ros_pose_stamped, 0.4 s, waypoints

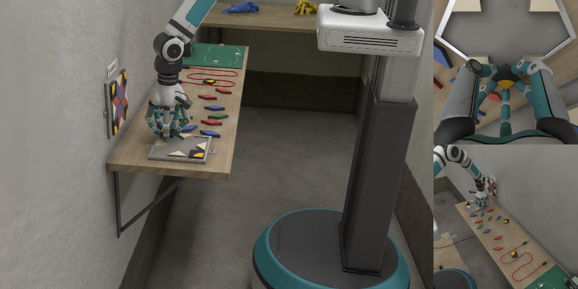R 579 331 38, 4 -3 -100, 100 -9 4, 41, tips 0 -31 147, 29 -10 146, 15 21 146, -17 24 146, -24 -7 147. Base. Camera 239 1623 645, 13 -89 -44, -99 -16 4
pose: {position: {x: 0.5794, y: 0.3309, z: 0.0376}, orientation: {x: 0.738, y: 0.674, z: 0.003, w: 0.025}}
gripper: {position: 0.0409}
thumb: {thumb_x: 0.0000, thumb_y: -0.0306, thumb_z: 0.1467}
index: {index_x: 0.0291, index_y: -0.0097, index_z: 0.1464}
middle: {middle_x: 0.0148, middle_y: 0.0205, middle_z: 0.1463}
ring: {ring_x: -0.0172, ring_y: 0.0238, ring_z: 0.1457}
little: {little_x: -0.0237, little_y: -0.0075, little_z: 0.1468}
base: {forward: 0.0000, left: 0.0000, turn_left: 0.000}

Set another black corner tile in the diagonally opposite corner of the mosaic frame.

pose: {position: {x: 0.5794, y: 0.3294, z: 0.0371}, orientation: {x: 0.738, y: 0.674, z: 0.001, w: 0.023}}
gripper: {position: 0.0261}
thumb: {thumb_x: 0.0000, thumb_y: -0.0260, thumb_z: 0.1451}
index: {index_x: 0.0219, index_y: -0.0074, index_z: 0.1440}
middle: {middle_x: 0.0135, middle_y: 0.0155, middle_z: 0.1443}
ring: {ring_x: -0.0152, ring_y: 0.0199, ring_z: 0.1440}
little: {little_x: -0.0168, little_y: -0.0072, little_z: 0.1439}
